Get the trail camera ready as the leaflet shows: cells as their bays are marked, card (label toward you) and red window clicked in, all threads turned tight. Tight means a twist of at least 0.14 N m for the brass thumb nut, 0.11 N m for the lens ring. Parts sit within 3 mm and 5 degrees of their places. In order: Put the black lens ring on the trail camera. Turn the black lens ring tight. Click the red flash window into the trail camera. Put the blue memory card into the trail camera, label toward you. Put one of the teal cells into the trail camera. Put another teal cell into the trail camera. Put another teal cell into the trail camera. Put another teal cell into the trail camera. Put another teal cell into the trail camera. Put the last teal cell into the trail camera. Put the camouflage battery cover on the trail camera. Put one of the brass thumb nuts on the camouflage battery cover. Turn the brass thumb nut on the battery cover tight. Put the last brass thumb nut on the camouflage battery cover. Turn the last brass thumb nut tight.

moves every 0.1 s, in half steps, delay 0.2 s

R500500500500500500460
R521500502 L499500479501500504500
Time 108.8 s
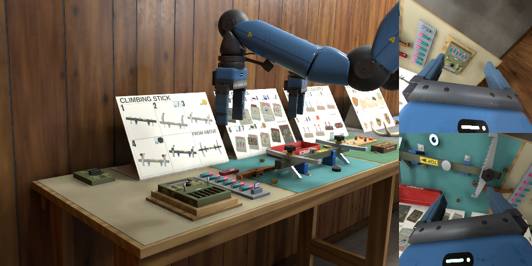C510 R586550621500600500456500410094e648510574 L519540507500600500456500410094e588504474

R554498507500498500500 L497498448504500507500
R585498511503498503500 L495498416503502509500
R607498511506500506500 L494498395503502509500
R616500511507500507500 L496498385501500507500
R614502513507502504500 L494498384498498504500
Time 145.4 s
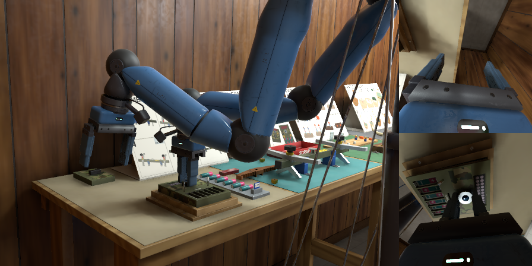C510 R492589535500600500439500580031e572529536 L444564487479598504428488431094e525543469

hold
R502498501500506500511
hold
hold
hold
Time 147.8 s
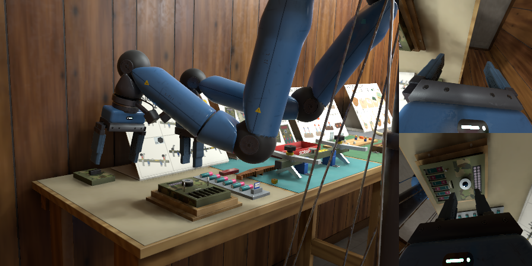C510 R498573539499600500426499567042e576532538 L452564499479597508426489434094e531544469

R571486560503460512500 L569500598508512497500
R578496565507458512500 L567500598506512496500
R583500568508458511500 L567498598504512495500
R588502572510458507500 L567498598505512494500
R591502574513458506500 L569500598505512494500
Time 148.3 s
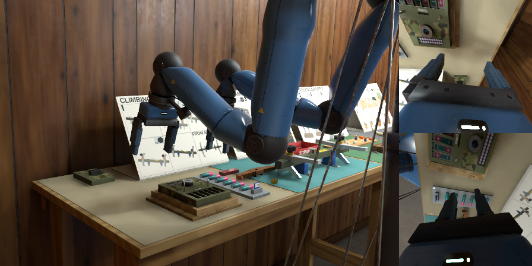C510 R518569556488599502407488534042e598541542 L471564526481597515419493441094e535544471

R591500574512460503500 L569500598503510493500
R592500576513462500500 L567500598502508492500
R592502576514464498500 L567500598500508491500
R593502575515468496500 L568500596497506492500
R593502575513470495500 L568498596495504491500
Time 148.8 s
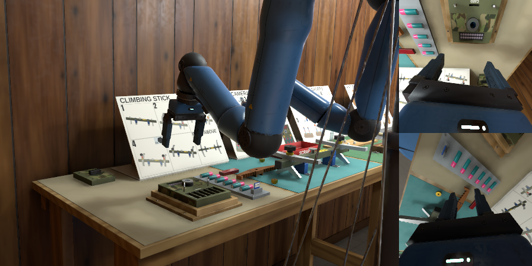C510 R544569576483598507401484495042e618545540 L491564553489598517414499449094e533543482

R595502575512472493500 L568498596493502490500
R595502575513476491500 L566498595491500491500
R595502575511478490500 L566498595491498491500
R595500575510478489500 L567498593488496492500
R595500575510478487500 L567500593486494493500
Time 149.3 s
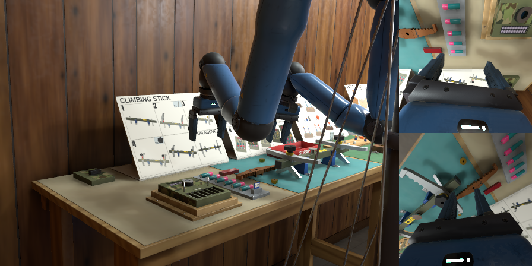C510 R570569596486598514406491468042e626545534 L510564579497599509414502449094e532536503

R595502575509476486500 L563502591489494495500
R595502575507476486500 L558510584493492497500
R596500574505476485500 L545536565496490498500
R595500571504474486500 L530564545500488500500
R587500565501474487500 L515578525503484499500
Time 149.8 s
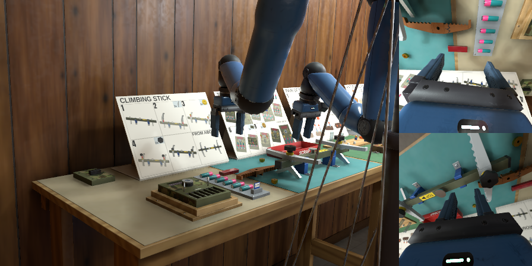C510 R596569617493598517415503447042e623545538 L526568602500600499418499443094e536522524

R574500555501478487500 L507578510503484499500
R542500533502486492500 L499568502502490501500
R515500511 L497554501
L497544501
L498536499
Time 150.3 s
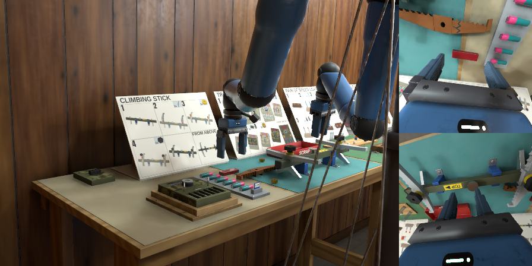C510 R611569628497598517426510434042e622544546 L529588606500600499424499435094e537520527

L499526497
L500518500
L500510500
hold
hold
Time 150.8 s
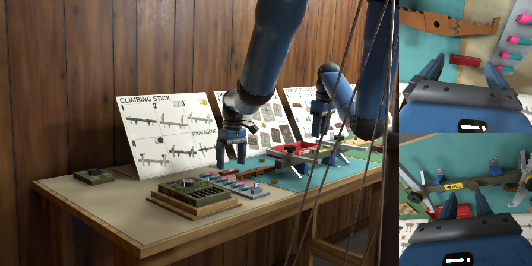C510 R611569628498598518426510434042e622544546 L528595605500600500424500435094e537519528

hold
L494502504500498500500
L489506508501496498500
L493514506
L499522502
L500522500
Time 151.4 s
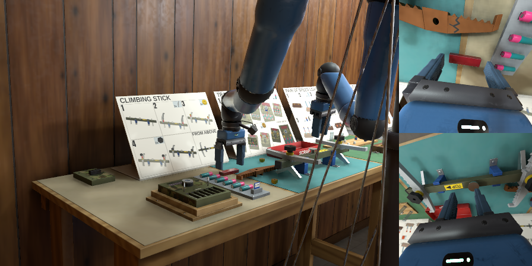C510 R611569628498598518426510434042e622544546 L527596607500600500425500434094e536517530

L500514500
L500506500
hold
hold
L500500500500500500460
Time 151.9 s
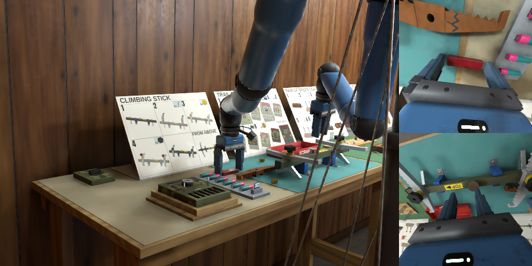C510 R611569628498598518426510434042e622544546 L527600607500600500425500434094e535515531

L501500498500500500460
L500500500500500500460
hold
L500498500500500500460
L501500498500500500490
L501500498500500500490
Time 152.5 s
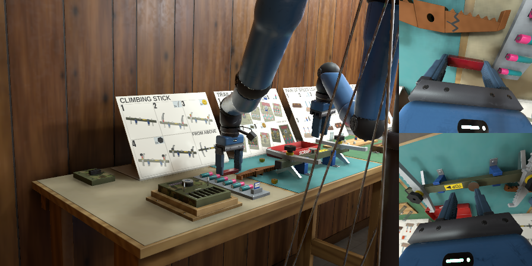C510 R611569628498598518426510434042e622544546 L527600607500600500425500434079e535515531

L500500500500500500490
hold
hold
hold
hold
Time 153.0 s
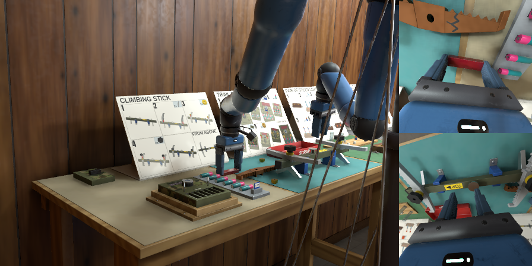C510 R611569628498598518426510434042e622544546 L527600607500600500425500434079e535515531

hold
L500488500
L500474500
L500460500
L501448498
L501432498
L501418498
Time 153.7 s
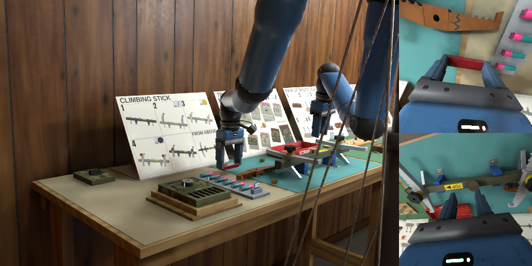C510 R611569628498598517426510434042e622544546 L527592607500600501425501434079e536519528

L496414494497504501500
L489418481497510501500
L474434457500508500500
L457458431500506500500
L444480412500504500500
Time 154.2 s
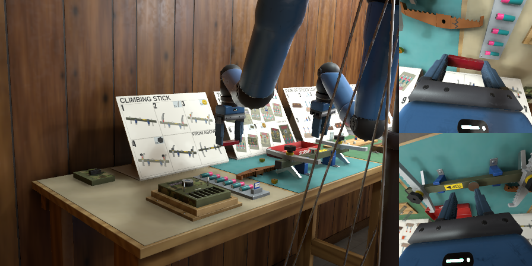C510 R611569628498598517426510434042e622544546 L524570602500600501422500437079e535523523

L437494400502500501500
L434502396507498503500
L434502396513498506500
L433502398513496506500
L435502399508494506500
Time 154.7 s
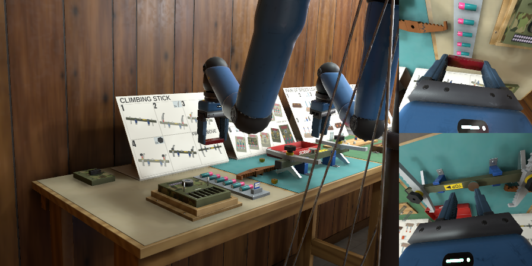C510 R611569628498598517426510434042e622544546 L507567575498600508422503438079e532537500

L440504406504494506500
L445510415502492505500
L448522418496492500500
L454534423490492498500
L467548443486496493500
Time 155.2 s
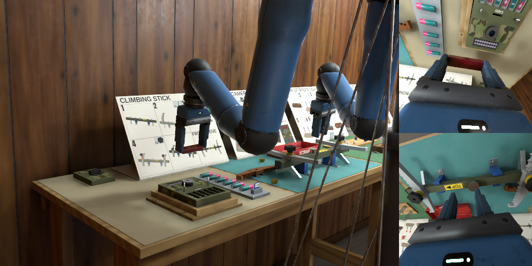C510 R611569628498598518426510434042e622544546 L491570550494599511425503433079e533543481

L484552464483500490500
L492532483
L498510495496500498500
hold
hold
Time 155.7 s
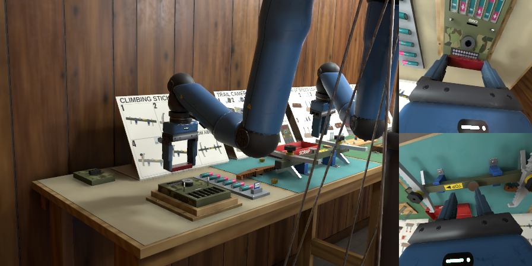C510 R611569628498598517426510434042e622544546 L486579541500600501427500432079e532543479

L502518501498504499500
L501536503498506499500
L501536503
L500528500500502500500
L500522500
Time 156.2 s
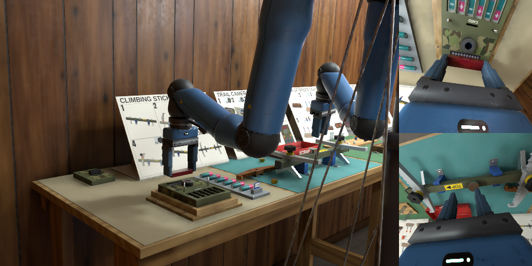C510 R611569628498598518426510434042e622544546 L486585542500600500425500434079e533543479

L500518500
L500514500
L500508500
L500504500
hold
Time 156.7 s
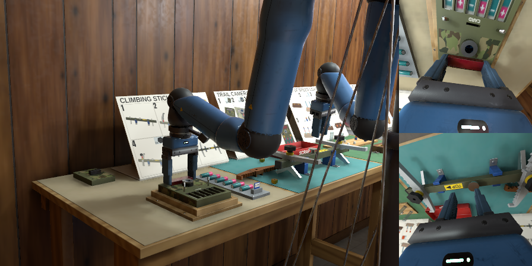C510 R611569628498598518426510434042e622544546 L486590542500600500424500435079e533543478

hold
L500512500
L500518500
L500522500
L500526500
hold
L500524500
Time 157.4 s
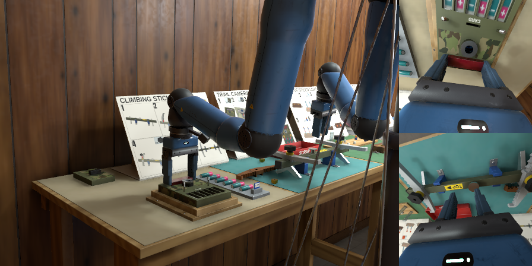C510 R611569628497598518426510434042e622544546 L486590542500600500424500435079e533543478

L500514500
L500506500
L500502500
L500500500
hold
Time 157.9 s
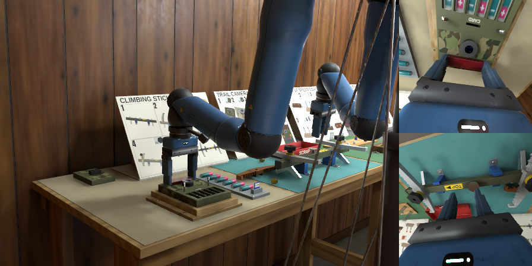C510 R611569628498598518426510434042e622545546 L486590542500600500424500435079e533543478

hold
L500500500500500500515
hold
hold
hold
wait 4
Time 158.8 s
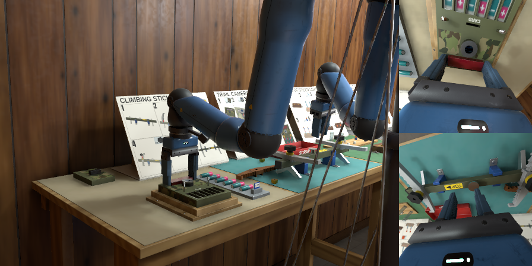C510 R611569628498598518426510434042e622544546 L486590542500600500424500435094e533543478

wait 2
L500492500
L500482500
L500470500
L506464501500500500460
L535468505500498500460
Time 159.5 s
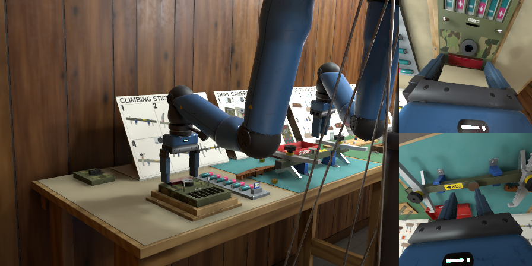C510 R611569628498598518426510434042e622544546 L486586542500600500424500435094e533543478

L567476507500496500460
L586486509500496500500
L592494510502498501500
L599498511503500499463
L605500512
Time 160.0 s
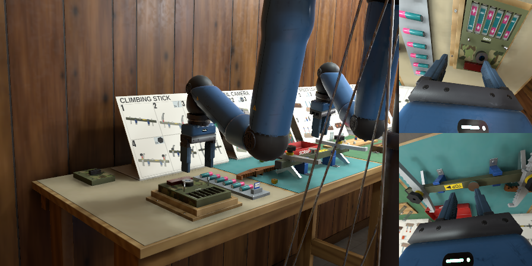C510 R611569628498598518426510434042e622544546 L504580544499600501426500433065e539544474

L609502512501502498500
L611502512501504498500
L606508510499504497500
L595516509496502498500
L567530507496498498500
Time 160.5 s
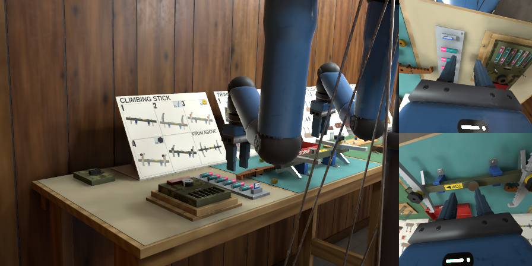C510 R611569628498598518426510434042e622544546 L534581547499600501424500434043e543545470

L540540505499496497500
L519528502501496498500
hold
hold
hold
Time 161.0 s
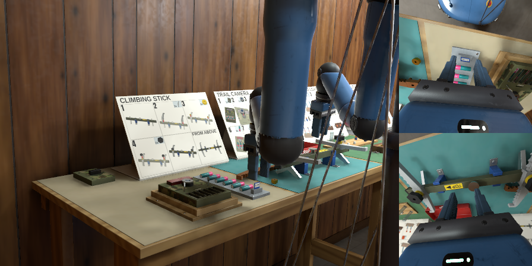C510 R611569628498598518426510434042e622544546 L545588548500600500426499433043e543545469

L496514503
L493528506
L496528505
L498518504
L500508500
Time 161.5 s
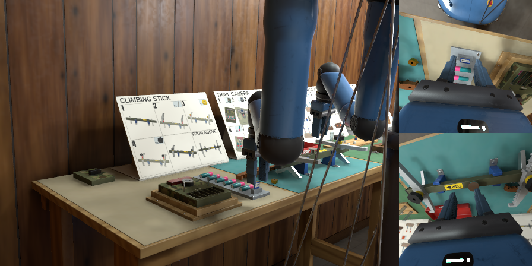C510 R611569628498598518426510434042e622544546 L544592548500600500426500433043e543545469

hold
hold
L500500500500500500460
L500500500500500500460
L500500500500500500460
hold
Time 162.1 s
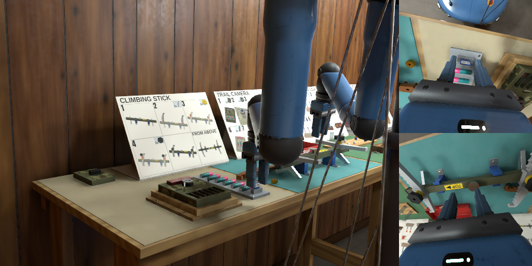C510 R611569628498598518426510434042e622544546 L544594549500600500426500433043e543545469

L500500500500500500461
hold
hold
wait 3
L500490500
L500478500
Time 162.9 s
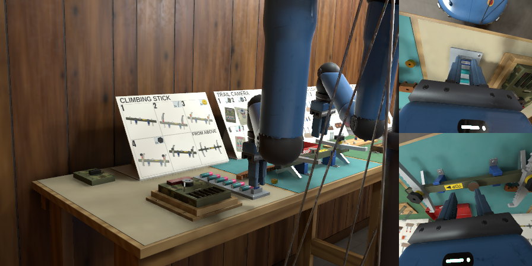C510 R611569628498598518426510434042e622544546 L544594549500600500426500433023e543545469

L500466500
L496454498
L485440495507506499500
L468432487515512501500
L441448475514510504500
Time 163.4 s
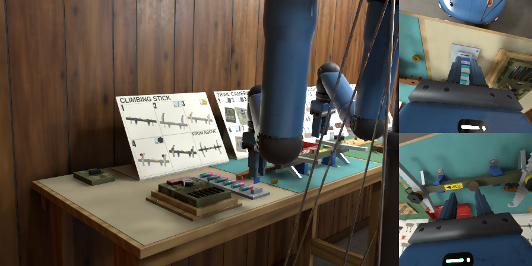C510 R611569628498598517426510434042e622544546 L542582548500600503425502434023e543545470

L418472464509502504500
L401488456505496504500
L391498449501494507500
L386502447499494506500
L390506448496494505500
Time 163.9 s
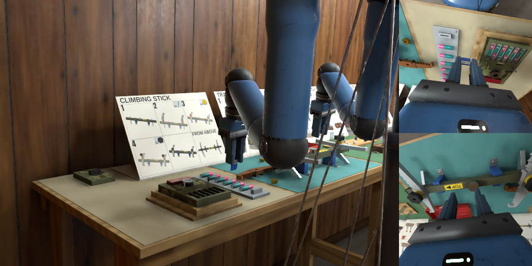C510 R611569628498598518426510434042e622544546 L519574538497599511423505436023e544545461

L411520454488496501500
L437536464484502497500
L467536480487504494500
L491530491491500496500
L501516498495500497500
